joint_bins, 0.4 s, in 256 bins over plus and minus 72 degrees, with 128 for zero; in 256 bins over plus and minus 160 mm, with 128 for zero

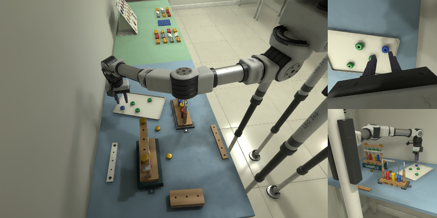R joints -13 90 100 59 84 81 44, 871 -185 865, -1 -1 -100, 100 1 -1, 34. Torso joints 668. Base. Camera 706 490 1521, -5 -66 -75, -99 12 -4

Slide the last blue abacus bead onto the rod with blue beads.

130 127 128 123 128 127 131 78 128 128 128 128
